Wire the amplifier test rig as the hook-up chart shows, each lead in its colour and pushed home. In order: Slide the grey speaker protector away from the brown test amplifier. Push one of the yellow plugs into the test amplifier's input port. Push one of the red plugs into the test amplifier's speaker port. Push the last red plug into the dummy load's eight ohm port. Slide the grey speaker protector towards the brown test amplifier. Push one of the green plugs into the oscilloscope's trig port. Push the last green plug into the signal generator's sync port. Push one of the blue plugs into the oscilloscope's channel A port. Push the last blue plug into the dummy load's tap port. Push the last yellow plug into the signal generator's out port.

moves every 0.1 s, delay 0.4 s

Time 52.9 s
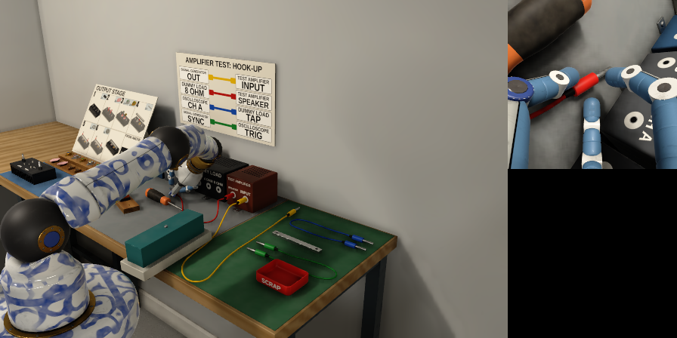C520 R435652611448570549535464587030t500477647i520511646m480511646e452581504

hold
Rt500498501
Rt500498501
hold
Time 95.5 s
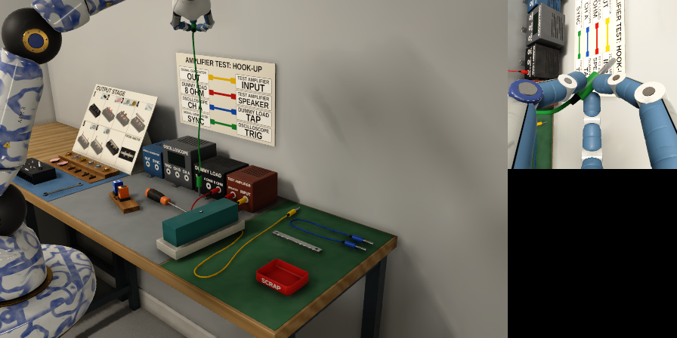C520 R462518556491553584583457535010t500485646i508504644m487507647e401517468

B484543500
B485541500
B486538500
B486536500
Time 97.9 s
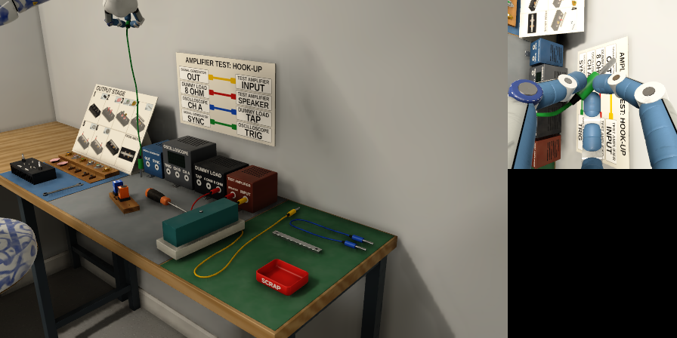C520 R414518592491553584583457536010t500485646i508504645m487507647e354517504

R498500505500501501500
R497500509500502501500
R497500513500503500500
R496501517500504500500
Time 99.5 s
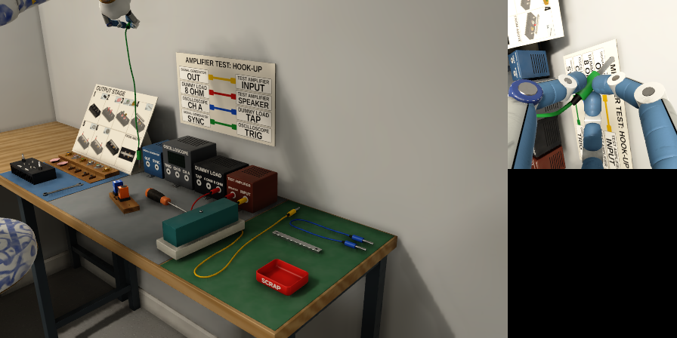C520 R407521620509553584589458517009t500485646i508504644m488507647e350518513

R497511532501507500500
R497511527501505500500
R498511522500504500500i501500500m503495497
R499513519500504499500t500504498i502501500m502495498
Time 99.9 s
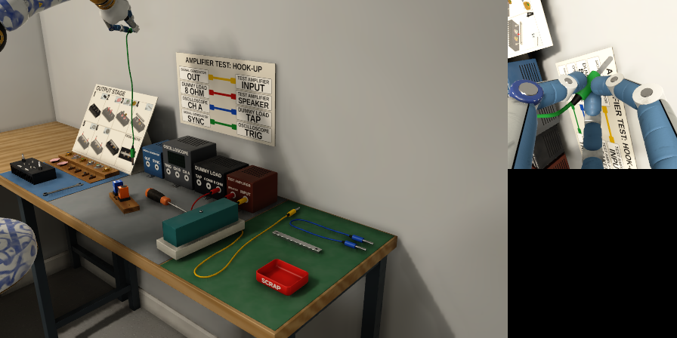C520 R404526641521553582591458504008t500485646i506504644m488507647e351521524

R501516516500503499500
R502521511500502500500i500501501
R503524507t500503499i500501501
R501528502500501500500m503496498
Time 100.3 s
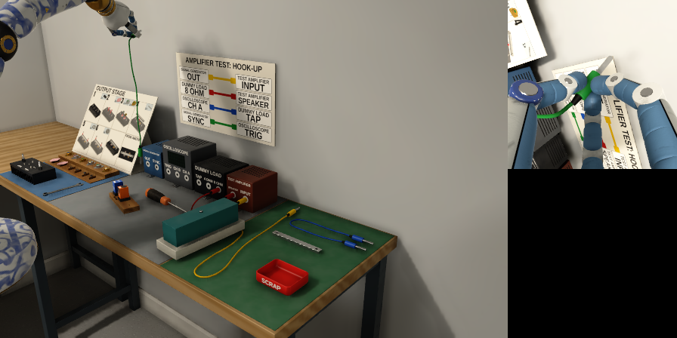C520 R403531653528553580591458496008t500485646i506503644m488507647e351526534

R498530497500502500500
R494530491498504501500
R490529486497505502500
R486530482496506502500
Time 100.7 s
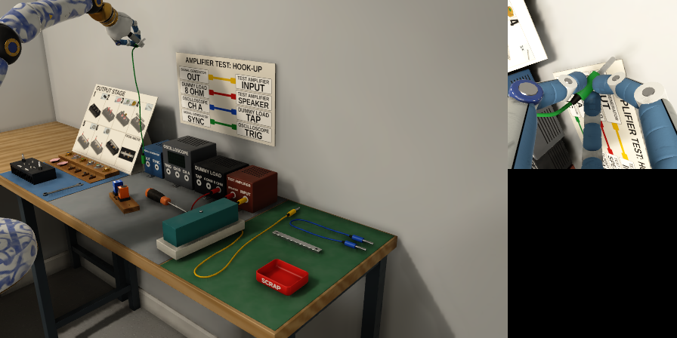C520 R404540658531553579590458493010t500485646i508505645m488507647e351528538

R485531478495508502500
R485532477494508503500
R485534476494508504500
R488535475493508504500t500504498i499499499m504495497
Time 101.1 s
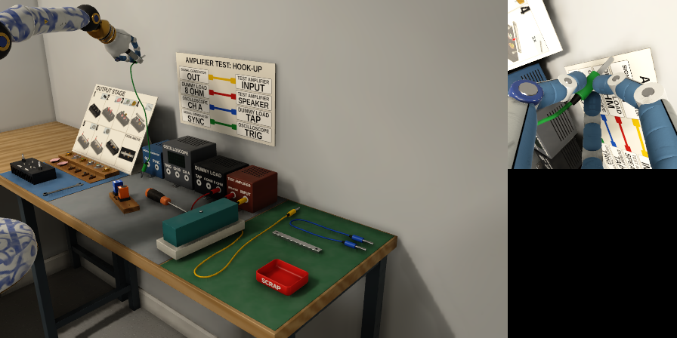C520 R401553655534555576590459490010t500485646i508505645m488507647e346524533

R489536474492508505500t501505498
R491537474491507505500t501506498i498498499m506494497
R492538474491507506500i498498499
R493539475492506506500
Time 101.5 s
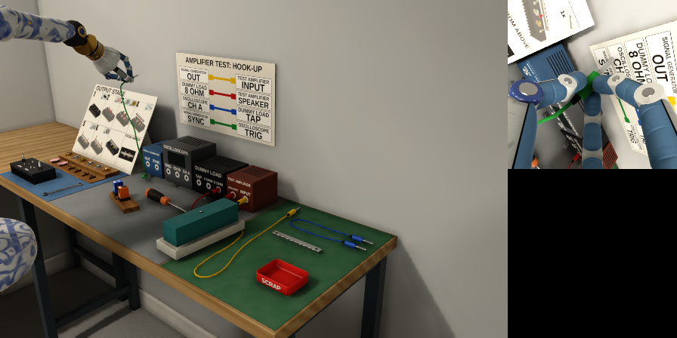C520 R395568645540562568590461482010t500485646i508505645m488507647e338520528

R496539476493506505500m506493496
R501540478494505504500i500501500m504494497
R506540482496503503500i499500500m505493497
R512541485498502502500t501504498i501501501m503495498
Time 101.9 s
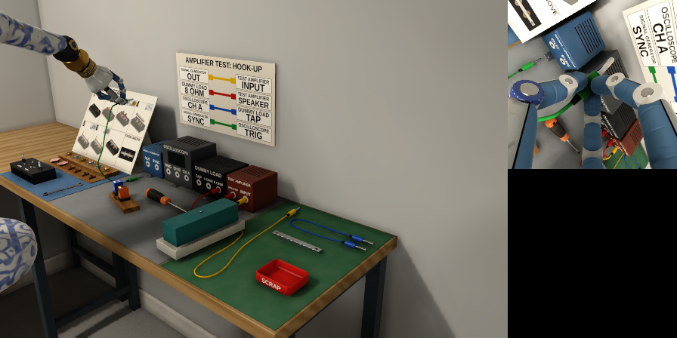C520 R391584633542572556591465477008t500486647i506503644m488507647e334518526

R517541488i502501501
R520542490
R521542491501500499500
R519539493
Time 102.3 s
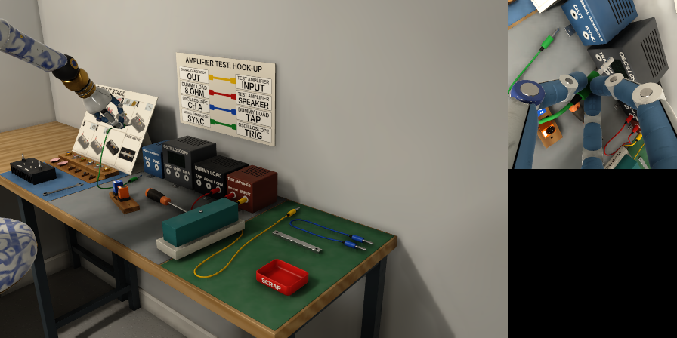C520 R391601624541578547591469473007t500486647i506503644m488507647e334519527

R517535497501500499500
R517533502
R516529507501500499500
R513525511
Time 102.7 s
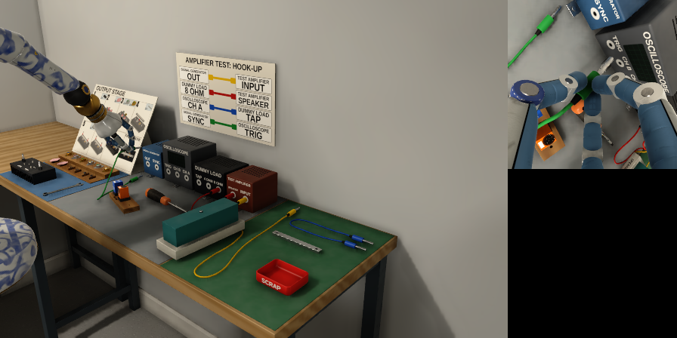C520 R399620619541578546591469472009t500486647i507504645m488507647e338523534

R512521513i499500499
R510519512501500500500i499499499m505494497
R509516510m504494497
R506510506501500499500i501500501m503495498
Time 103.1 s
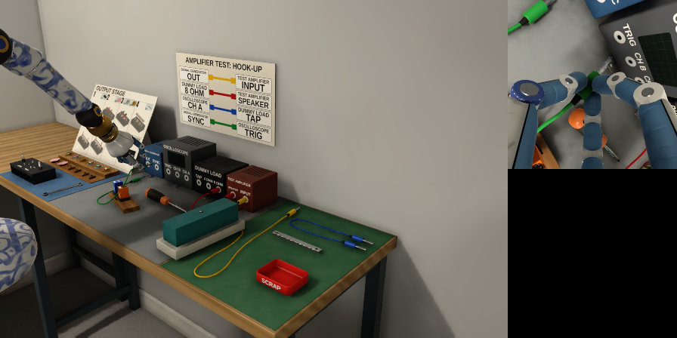C520 R407634620542578547591468472009t500486647i507504645m488507647e343530543

R504506504
hold
R501501500
hold
